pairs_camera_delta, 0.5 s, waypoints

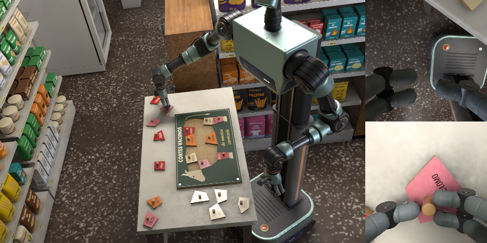R -106 -91 2292, 13 70 70, 37 62 -69, 13, tips 0 -15 129, 12 14 131, -12 15 131. L 399 309 1722, 12 70 70, -52 -55 65, 18, tips 0 18 129, 12 -17 131, -12 -17 131. Base. Camera 2375, -12 -70 -70

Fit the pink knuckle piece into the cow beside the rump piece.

R: position x=+1 y=+3 z=+4 rotation rx=+0.1 ry=-0.1 rz=+0.0 grip=-8 thumb thumb_x=+0 thumb_y=+4 thumb_z=+0 index index_x=+0 index_y=-5 index_z=+0 middle middle_x=+0 middle_y=-5 middle_z=+0 | L: position x=+0 y=+0 z=+0 grip=+1 thumb thumb_x=+0 thumb_y=+0 thumb_z=+0 index index_x=+0 index_y=+0 index_z=+0 middle middle_x=+0 middle_y=+0 middle_z=+0 | base forward=+0 left=+0 turn_left=+0.0
